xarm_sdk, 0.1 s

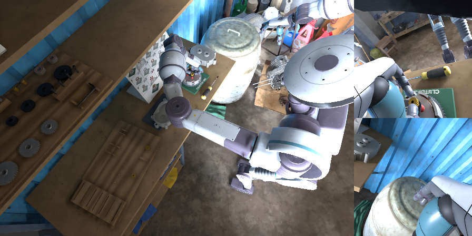R 299 -654 151, 0 0 -100, 94 -35 0, 119, tips 21 -14 152, 30 130 154, 6 130 155. L 658 -213 100, 0 1 -100, 94 34 1, 8, tips 24 -38 133, 26 -78 136, 9 -54 92. Base. Camera 324 556 1185, 23 -37 -90, -89 -44 -5
right.set_servo_cartesian([299.2, -653.6, 150.9, -179.8, 0.2, 69.5])
right.set_gripper_position(850)
right.move_thumb(21.3, -13.6, 151.9)
right.move_index(29.9, 129.6, 153.6)
right.move_middle(5.8, 130.3, 154.5)
left.set_servo_cartesian([658.1, -213.3, 99.5, 179.6, -0.7, 109.6])
left.set_gripper_position(56)
left.move_thumb(24.4, -38.1, 132.9)
left.move_index(26.1, -78.4, 135.6)
left.move_middle(9.0, -54.3, 91.6)
base.move(0.0, 0.0, 0.0)

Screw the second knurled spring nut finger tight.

right.set_servo_cartesian([299.2, -653.5, 151.4, -179.8, 0.3, 69.5])
right.move_thumb(21.2, -13.5, 151.9)
left.set_servo_cartesian([659.3, -212.2, 100.1, 180.4, 0.0, 138.1])
left.set_gripper_position(57)
left.move_thumb(23.8, -38.1, 132.9)
left.move_index(26.1, -78.8, 134.8)
left.move_middle(9.0, -53.9, 92.2)
